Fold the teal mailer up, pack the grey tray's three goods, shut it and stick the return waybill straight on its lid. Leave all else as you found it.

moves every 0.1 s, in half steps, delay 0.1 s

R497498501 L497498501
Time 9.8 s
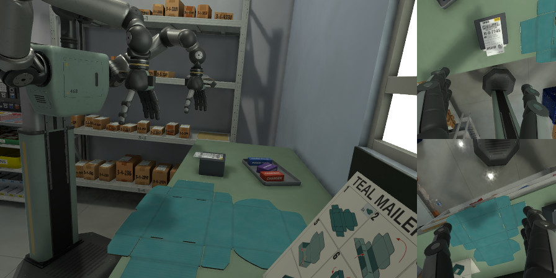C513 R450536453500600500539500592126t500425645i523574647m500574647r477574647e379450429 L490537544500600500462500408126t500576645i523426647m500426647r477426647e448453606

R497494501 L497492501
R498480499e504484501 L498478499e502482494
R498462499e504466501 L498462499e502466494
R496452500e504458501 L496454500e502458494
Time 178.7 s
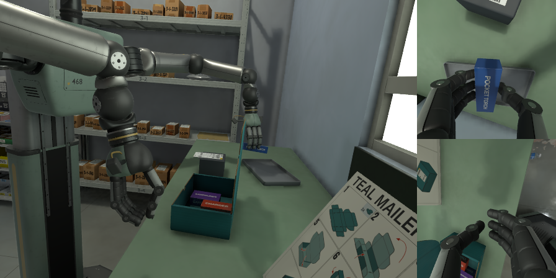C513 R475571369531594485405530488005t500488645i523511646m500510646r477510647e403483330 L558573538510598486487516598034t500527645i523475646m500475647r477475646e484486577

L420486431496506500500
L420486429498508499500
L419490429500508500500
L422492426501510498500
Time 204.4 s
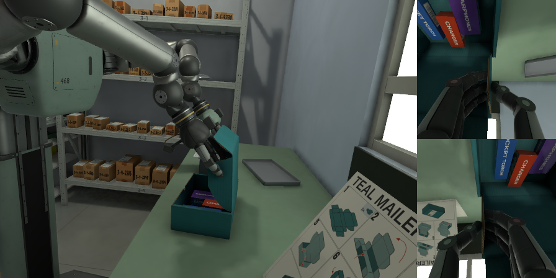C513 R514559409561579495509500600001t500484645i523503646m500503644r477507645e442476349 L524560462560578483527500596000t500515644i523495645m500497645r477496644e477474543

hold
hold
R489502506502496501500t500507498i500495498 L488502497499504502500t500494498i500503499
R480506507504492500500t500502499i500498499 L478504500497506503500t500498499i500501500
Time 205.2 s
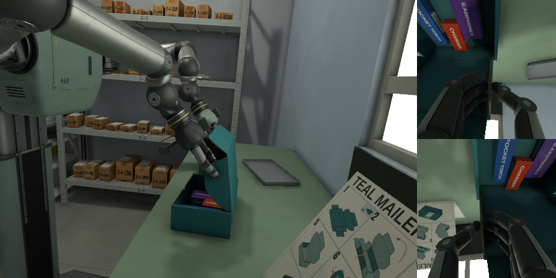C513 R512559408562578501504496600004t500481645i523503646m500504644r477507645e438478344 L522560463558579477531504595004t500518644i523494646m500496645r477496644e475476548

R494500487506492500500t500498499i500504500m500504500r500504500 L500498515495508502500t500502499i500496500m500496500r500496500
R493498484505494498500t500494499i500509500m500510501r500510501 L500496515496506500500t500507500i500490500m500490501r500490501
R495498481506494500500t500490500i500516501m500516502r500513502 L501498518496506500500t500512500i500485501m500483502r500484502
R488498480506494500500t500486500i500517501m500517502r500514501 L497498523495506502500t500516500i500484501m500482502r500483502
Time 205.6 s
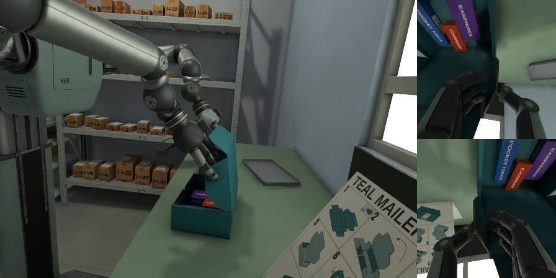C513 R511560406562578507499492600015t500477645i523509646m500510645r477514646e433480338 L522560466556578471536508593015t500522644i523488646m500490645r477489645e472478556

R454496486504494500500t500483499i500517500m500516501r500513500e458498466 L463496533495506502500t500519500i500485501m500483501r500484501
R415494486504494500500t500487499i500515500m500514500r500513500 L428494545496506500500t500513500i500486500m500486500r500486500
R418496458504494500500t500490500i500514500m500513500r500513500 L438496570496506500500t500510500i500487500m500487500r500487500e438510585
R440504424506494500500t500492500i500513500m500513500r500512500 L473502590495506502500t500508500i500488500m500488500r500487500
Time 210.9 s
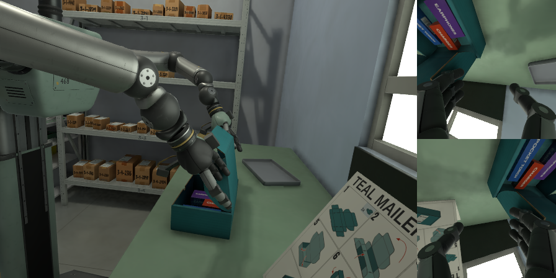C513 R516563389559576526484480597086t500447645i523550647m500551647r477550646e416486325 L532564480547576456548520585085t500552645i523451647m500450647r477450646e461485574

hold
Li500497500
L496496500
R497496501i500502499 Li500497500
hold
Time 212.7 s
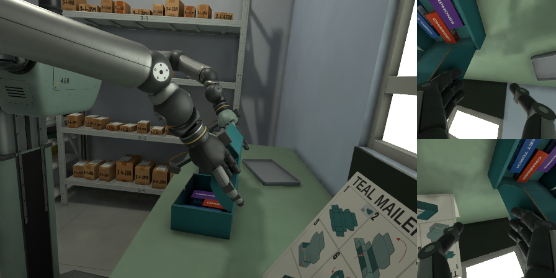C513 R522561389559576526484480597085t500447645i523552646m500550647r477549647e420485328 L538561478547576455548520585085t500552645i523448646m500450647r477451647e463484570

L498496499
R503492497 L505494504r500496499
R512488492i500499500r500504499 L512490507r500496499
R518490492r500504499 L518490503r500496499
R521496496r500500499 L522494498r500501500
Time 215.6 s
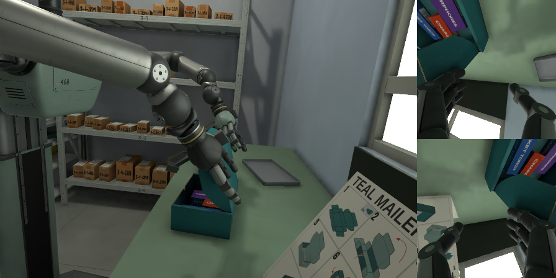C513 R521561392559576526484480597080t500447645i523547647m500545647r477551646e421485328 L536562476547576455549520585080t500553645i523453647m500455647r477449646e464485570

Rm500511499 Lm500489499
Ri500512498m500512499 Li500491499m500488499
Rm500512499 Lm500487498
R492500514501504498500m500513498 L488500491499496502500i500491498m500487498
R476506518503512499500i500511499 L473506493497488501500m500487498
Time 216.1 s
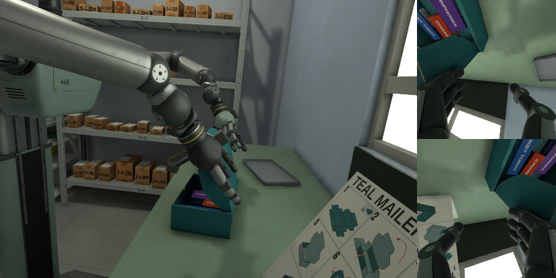C513 R521561391559576526484480597082t500447645i523549646m500547647r477551646e420485328 L536562477547576455549520585082t500553645i523451647m500453647r477449646e463485571

R463512522504516500500i500511499m500513498 L459512494496486500500m500487498e499506504
R460516525505512498500i500511499 L457514494494488500500i500492499m500486498e499506504
R464518525504506500500m500514498 L457516494495492502500
R464522525505502504500 L460520493498496506500m500485497
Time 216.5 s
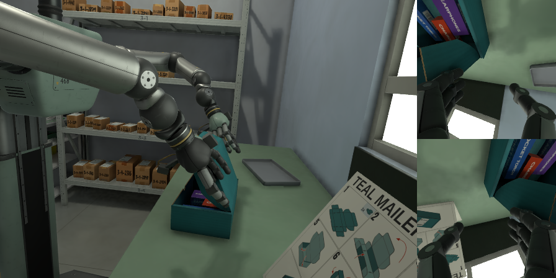C513 R515564392562575523492477597082t500448645i523551647m500547647r477551646e417487325 L530565478550575456542524588082t500552645i523450647m500453647r477449646e461486574

R469524524503500508500m500515497 L464522492499500508500i500492498m500484497
R470526522503500514500m500516497 L466524493501500513500
R475520520502500516500i500509498 L471518493502500516500m500484497
R486510518m500517497 Li500492499m500484497
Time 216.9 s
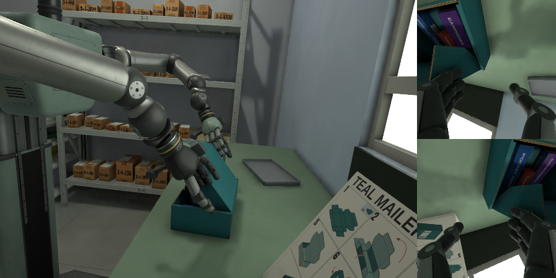C513 R508569393558577526494472596082t500448645i523552647m500548647r477551646e415489324 L523570479545577456539527588083t500552645i523449646m500452647r477449646e459488576

R495502517499500504500i500508498 L490500487501500503500
Rm500517497 Li500493499m500484497
Ri500507498
R495504517498498506500 L489502489504502506500
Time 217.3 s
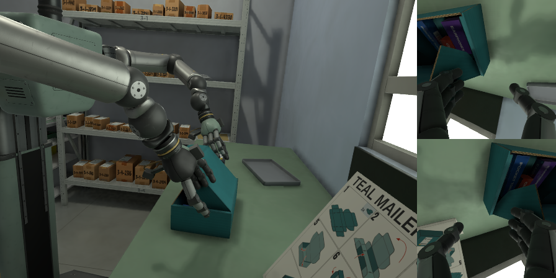C513 R506570394554579527494471596083t500448645i523552647m500548647r477551646e415489324 L522572480542579456538529588084t500552645i523448647m500451647r477449646e460488575

R484516517495494517500m500518497 L480514492511506515500i500494499
R478524517493494527500i500507499 L474522496515508523500m500483497
R477526515494494532500m500518497 L471526497516506526500m500483498
R479524515494496532500i500506499m500518497 L473526498516504526500
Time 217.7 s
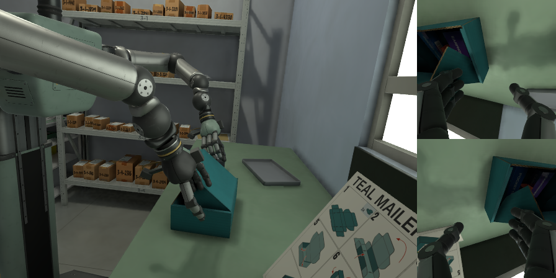C513 R503574394544586527494473596084t500448645i523552646m500549646r477551646e419488326 L519575480532586459539527588084t500552645i523448647m500450646r477449646e462487572

R477524515496500531500 L474526496517502528500
R479524515498502532500e552492538 L476526495514498529500i500495499e536490441
R479526515500504532500i500507499e552492542 L476528495512496530500i500495500
R483520515500504526500m500517498e541502533 L479522494509496525500i500495500
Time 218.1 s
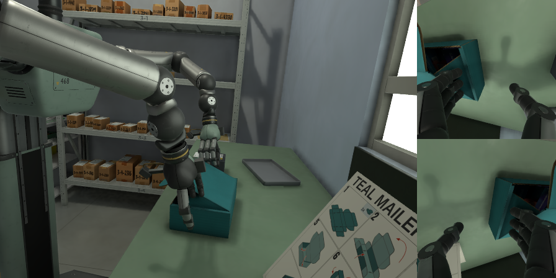C513 R498580394523594525499474597086t500448645i523551647m500551646r477551646e427487332 L514581482513594468534526590086t500552645i523448646m500449646r477449646e468485564

R490512513499502514500 Li500496500
Lm500486498
Ri500504500m500516498 Li500498499
L493498491500502500500i500498499
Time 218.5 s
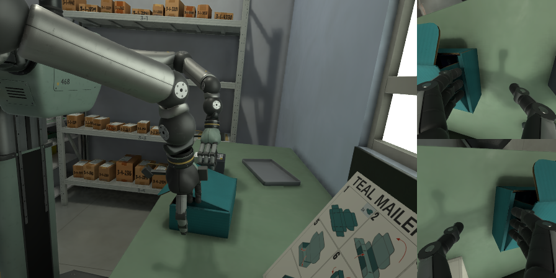C513 R496583395512596525505474597086t500448645i523553646m500551647r477550646e431487335 L512584482503596472529526592086t500552645i523447647m500449647r477450646e471485560

Ri500503500 Li500498499r500498500
Li500498500
R495496502t500503500i500498500m500503499r500496500 L497494501i500499500
R490486481t500506500i500494500m500495500r500493500 L503486525
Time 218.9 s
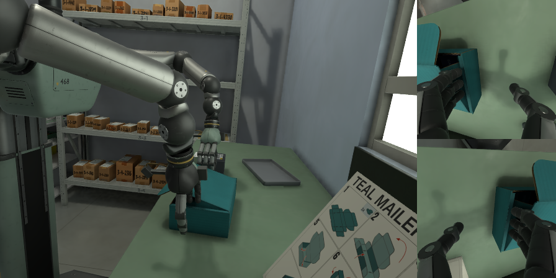C513 R496583395512596525505475597086t500448645i523553647m500551647r477550646e431487336 L512584482503596472529526592085t500552645i523448646m500449647r477451646e471485560

R484474465496494499500t500510500i500490500m500490500r500490500 L521486539498506495500i500501500m500488498
R476462469491482494500t500510500i500488500m500488500r500495500 L548496532493516486500i500502500m500501500
R470456484488472493500i500495500m500490500r500495500 L567504520488522480500m500511501r500501500
R469452492487470495500t500505500i500495500m500496500r500496500 L576508515487526478500i500502500m500512501
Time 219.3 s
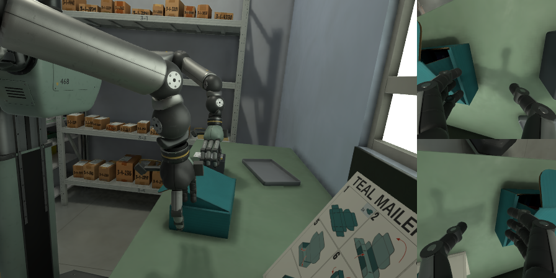C513 R493578389512597523498477597071t500455645i523544647m500544647r477542646e426484332 L517582488505595469536527589098t500552645i523448646m500437645r477449646e468485564

R469450496487468495500t500495500i500498500m500499500r500498500 L577510507487526478500e509512488
R471450497486468492500t500507499i500491499m500493499r500493499 L575512495485526479500e516514483
R474446500486468492500t500502500i500498500m500498500r500499500 L574514478485526479500
R480444507485468494500t500507499i500498500m500497500r500497500e500458511 L574516456487524478500
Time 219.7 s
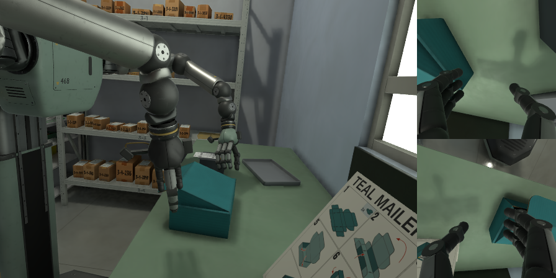C513 R487567388513598516473488596063t500458645i523539646m500539646r477538646e422476330 L534585489513590457557529577087t500552645i523449646m500448646r477450646e470488562

R488440514485468494500t500500501i500502500m500502500r500502500 L574518439487522478500
R496436520487468495500t500499500i500501500r500502500 L571522431487522480500
R503432525488468493500 L568522426487522480500
R504434527486468492500e514442536 L563520424487522480500
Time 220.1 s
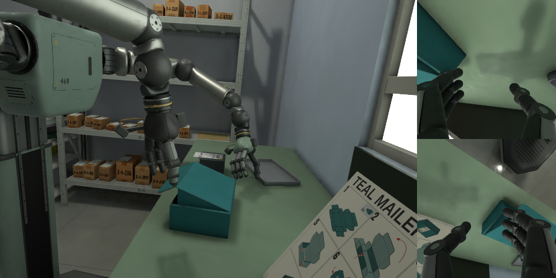C513 R484554390515598509450500587059t500461645i523538646m500538646r477537646e422467333 L551589477517583446574525562086t500552645i523449646m500448646r477450646e476496548

R506438533486468492500e515432545 L537516418490518483500
R510444540485468494500e520444547 L494508412493510491500
R511456548485468494500e528462548 L471502428
R517470561488468493500e537470553 L478498463
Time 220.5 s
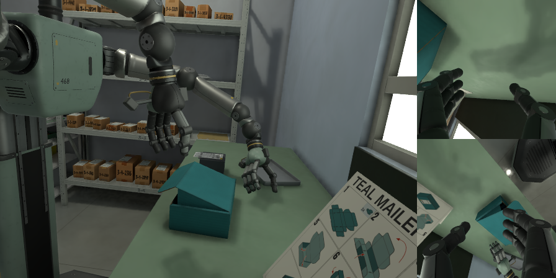C513 R486541397519598502431512571060t500460645i523538646m500538646r477538646e425455341 L559593459518576438585520549086t500552645i523449646m500449646r477450646e480504532

R522480569488468493500e542474562
R524488574486468492500e545478570
R523492576486468492500e542482573
R523492576486468492500
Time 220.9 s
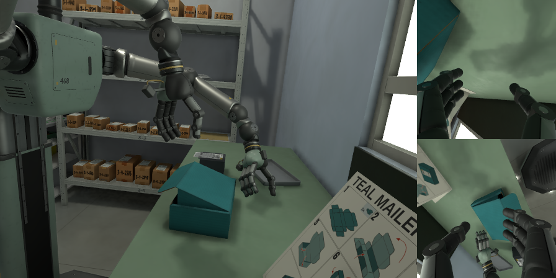C513 R491537411525597497417523550060t500460645i523538646m500538646r477538646e433448354 L557593454518576438585520549086t500552645i523449646m500449646r477450646e480504531

R522490575487468490500
R522492575488468491500
R521494577490472494500
R520498585493482495500
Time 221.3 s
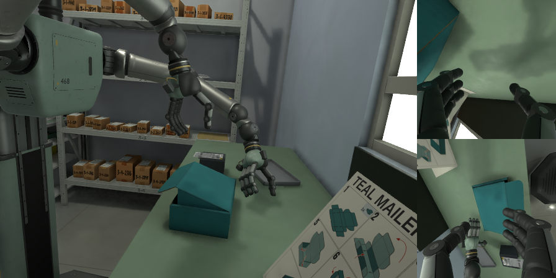C513 R497535428531595494409532526060t500460645i523538646m500538646r477538646e440445370 L557593454518576437585520549086t500552645i523449646m500449646r477450646e480504532

R520500594497492497500e528500593
R519502598
R512502578
R504502538
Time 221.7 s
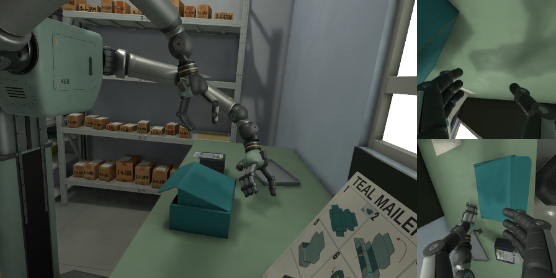C513 R501535448534594493407534517060t500460645i523538646m500538646r477538646e446444390 L557593454518576437585521549086t500552645i523449646m500449646r477450646e480504532

R498500506
hold
hold
hold
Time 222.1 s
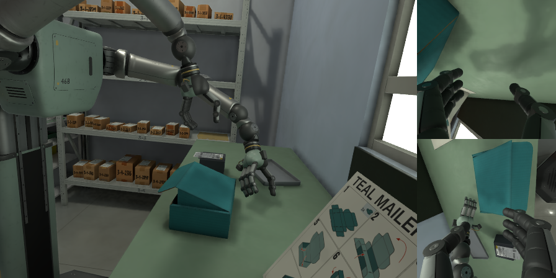C513 R502536454534594494408534517060t500460645i523538646m500538646r477538646e447445395 L557593454518576437585520549086t500552645i523449646m500449646r477450646e480504532

hold
hold
L496498500
hold
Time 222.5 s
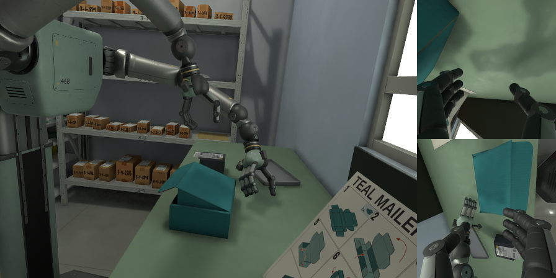C513 R502536454534594494408534517060t500460645i523538646m500538646r477538646e447445395 L557593455518576437585521549086t500552645i523449646m500449646r477450646e480504532

hold
hold
R474540500499500493500t500497500i500504500m500503500r500503500 L490498498
R451580504496498483500t500493500i500507500m500507500r500507500 L483496500501498498500
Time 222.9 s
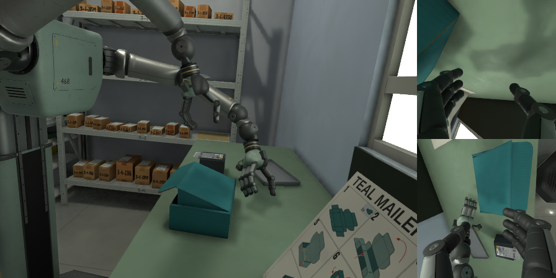C513 R502537454535594494408535517060t500460645i523538646m500538646r477538646e447445395 L557593455518576437585521549086t500552645i523449646m500449646r477450646e480504532

R442594505496498479500t500490500i500510500m500510500r500510500 L480496501
R442594505497500480500t500489500i500511500m500511500r500511500e523536535 L481496503500498500500
R442594505497500481500t500490500i500509500m500509500r500509500 L487496501
R447592504497498481500
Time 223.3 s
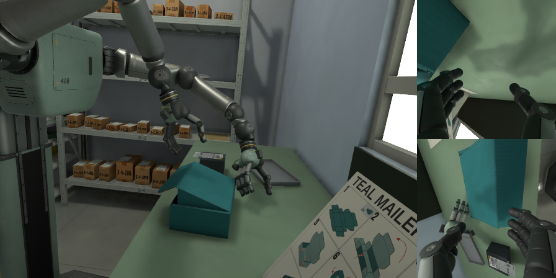C513 R490557455548587491414549515081t500450645i523549647m500549647r477549646e451452399 L553593455519576438584520551086t500552645i523449646m500449646r477450646e479503536

R465590501497498486500
R488576497
R511552494501500498500
R529526492
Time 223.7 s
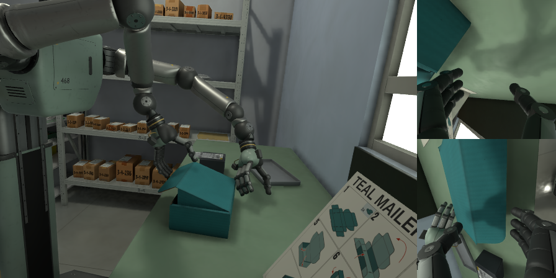C513 R485576455555583491418556513089t500446645i523552646m500553646r477553646e456464410 L553593455519576438584520551086t500552645i523449646m500449646r477450646e479503536

R533502492501500503500e501504486
R526484493500500504500 L496498499
R519470497501500507500
R510464496503500510500
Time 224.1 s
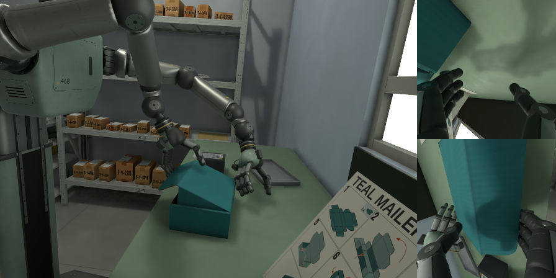C513 R492576454553584491417554514090t500445645i523553646m500553646r477553646e456466408 L553593455519576438584520551086t500552645i523449646m500449646r477450646e479503536

R509460495503500510500
R508462497503500510500
R507462499503500510500
R507464499503500510500
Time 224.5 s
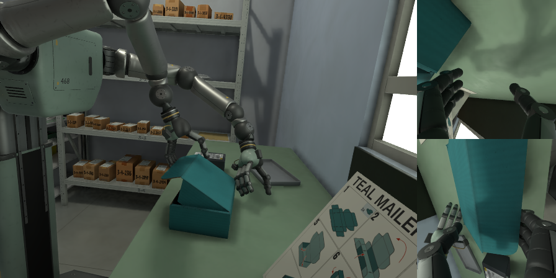C513 R494568454547588492413547515090t500445645i523553646m500553646r477553646e455461401 L553593455519576438584520551086t500552645i523449646m500449646r477450646e479503536

R503478497
hold
R498498499
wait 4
R497500497 L497498497
hold
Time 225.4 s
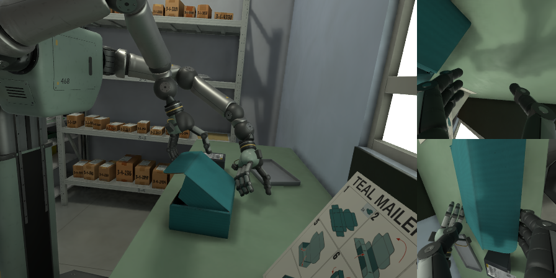C513 R495564454544590493412544515090t500445645i523553646m500553646r477553646e454458399 L553593455519576438584520551086t500552645i523449646m500449646r477450646e479503536

hold
hold
R471496503t500506500i500496500m500496500r500496500 L497498501502500501500
R445492508499500502500t500509500i500493500m500493500r500492500 L499498502
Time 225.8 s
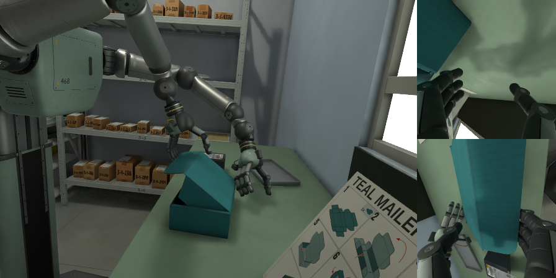C513 R494564453544590493412544515090t500446645i523553646m500553646r477553646e454458398 L553593455519576438584520551086t500552645i523449646m500449646r477450646e479503536

R447470509501500509500t500512500i500490500m500490500r500489500e489476500
R468452509502500516500i500489500m500489500r500489500
R503456499501500513500t500506500i500495500m500495500r500494500
R531474493501500507500t500504500i500495500m500495500r500495500
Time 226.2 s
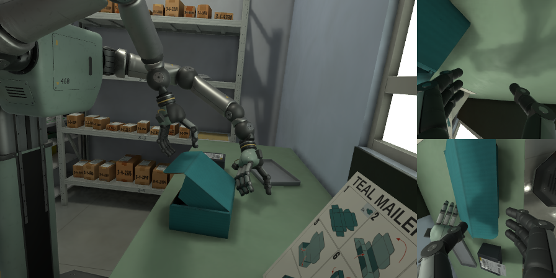C513 R486558456537593494408537515068t500456645i523542646m500542646r477541646e452454398 L553593455519576438584520551086t500552645i523449646m500449646r477450646e480503536

R538496491502500505500t500497500i500498500m500498500r500498500
R529514492t500509499i500491500m500490500r500492500
R515526495t500503500i500498500m500498500r500499500
R503532499t500509499i500496500m500496500r500496500 L496496500
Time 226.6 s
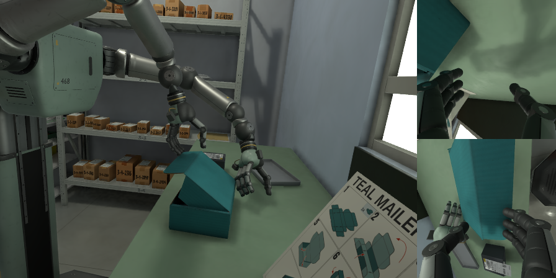C513 R493558454534594494407534515058t500460645i523536647m500536647r477536646e452454396 L554594455519577438584520551086t500552645i523449646m500449646r477450646e480503536

R499536497499500493500t500499500i500502500m500503500r500502500
R501536496498500488500
R506536496497500486500m500504500r500503500
R515530495497500486500m500502500r500503500
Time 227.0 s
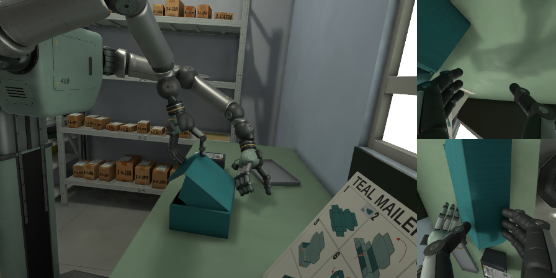C513 R494566454539592493409539515058t500461645i523537646m500537646r477536646e454459398 L553593455519576438584520551086t500552645i523449646m500449646r477450646e479503536

R524524494499500487500i500501500r500503501
R529518492498500488500e504512510
R534510490497500490500
R533502492499500491500m500499500
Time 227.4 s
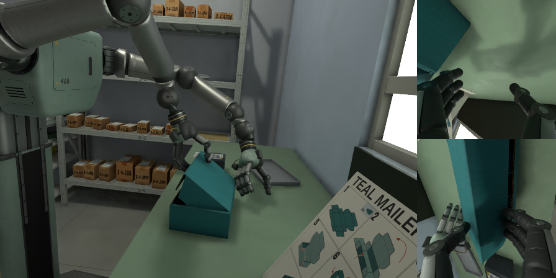C513 R500571453546588492413547514061t500461645i523538646m500539646r477540647e456463401 L553593455519576438584520551086t500552645i523449646m500449646r477450646e479503536

R522498494
R509498495r500498500
Ri500498500m500497500
Rr500497500
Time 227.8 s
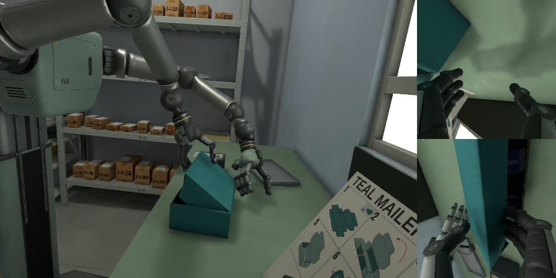C513 R504571452549587492414549514062t500460645i523539646m500540646r477540647e456464401 L553593455519576438584520551086t500552645i523449646m500449646r477450646e479503536

R501498498499500502500t500497500i500501500m500499500r500500499 Li500502500m500503500r500502500
R503502497503500514500t500496500i500502500m500501500r500501499 Lt500497500i500506500m500506500r500506500
R506506496504500527500 Lt500493500i500509500m500509500r500509500
R506512496505500530500m500501500r500501500 Lt500490500i500511500m500511500r500511500
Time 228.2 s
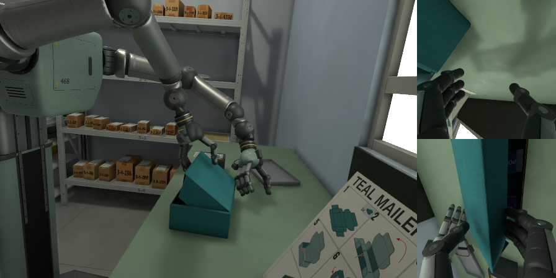C513 R504572452542591493411542515065t500458645i523541646m500541646r477542646e456464400 L553593455519576438584520551081t500551645i523453646m500452646r477453646e479503536

R501516496507502526500 Lt500490500i500511500m500512500r500511500
R494520498505500519500 Lt500492500i500511500m500512500r500511500
R489520500502500512500i500500501 Lt500493500i500512500m500512500r500511500
R482520501499500502500r500499501 Lt500492500i500512500m500512500r500512500
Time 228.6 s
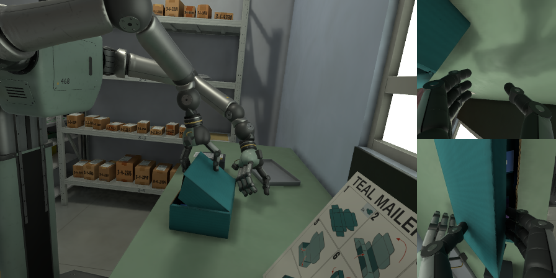C513 R504576452525597496405526516069t500456645i523543647m500543647r477543646e457468398 L553593455519576438584520551058t500541645i523466646m500466646r477466646e480503536

R476522501499500497500 Lt500490500i500505500m500505500r500505500
R473520502500500500500t500505500r500498500 Lt500489500i500505500m500504500r500505500
R473518502501500507500t500510500i500497499m500498500r500497499 Li500500501m500500501r500500501
R473516504502500512500i500498499 Lt500494499i500505500m500504500r500505500
